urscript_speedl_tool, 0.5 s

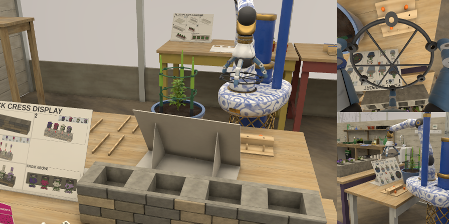R 304 411 1341, 0 100 -2, 58 -2 -81, 142, tips 0 -101 133, 87 49 135, -86 49 135. Base. Camera 769, 0 39 92, 100 0 0

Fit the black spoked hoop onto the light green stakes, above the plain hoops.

speedl(in_tool([-0.058, -0.159, -0.155, 0.00, 0.00, -0.19]), a=5)
rq_move(0)
set_thumb([0.000, 0.002, 0.002])
set_index([0.002, -0.001, -0.002])
set_middle([0.000, 0.000, 0.000])
set_base([0.000, 0.000, 0.000])
